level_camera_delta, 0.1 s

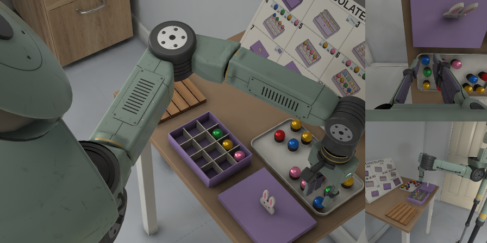R 300 987 627, -1 100 0, -58 -1 82, 31. Base. Camera 1054, 0 76 64, 100 0 0

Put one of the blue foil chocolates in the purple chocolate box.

R501506499500500499500 B500500500
